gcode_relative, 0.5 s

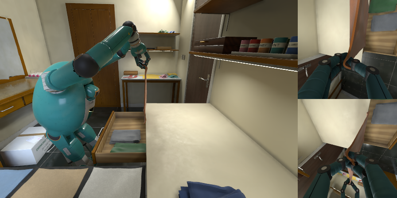R 541 -95 1242, 35 46 -81, -92 0 -40, 0, tips 0 -1 144, 12 7 147, -12 -3 143. L 541 135 1241, 40 -8 -91, -92 -1 -40, 0, tips 0 6 145, 12 -4 147, -12 -3 146. Base. Camera 534 -960 1347, 3 93 -36, 100 -3 1

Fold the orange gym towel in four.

T2 G91 G1 X0.0 Y0.0 Z0.0 A0.0 B0.0 C0.0 S0.4
M100 (base) 2.2 84.3 0.0
